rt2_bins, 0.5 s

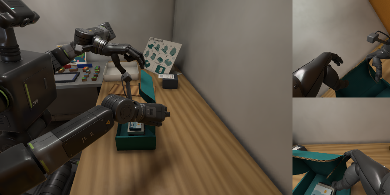R 596 -93 170, -1 71 -70, 100 1 0, 65, tips 16 -1 124, 24 79 125, 6 79 125, -10 41 63, -22 40 57. L 520 -6 318, 54 -7 -84, -83 11 -55, 58, tips 14 -11 125, 23 -85 125, 6 -83 125, -10 -40 64, -22 -39 57. Base. Camera 573 -594 539, -1 86 -51, 100 0 -1

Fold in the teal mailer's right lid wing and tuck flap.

0 124 121 130 128 128 128 97 127 134 129 128 128 128 128 128 128 128 127 130 129 128 129 187 118 131 136 191 118 94 128 128 128 128 129 128 128 128 128 128 128 129 128 128 129 128 128 128
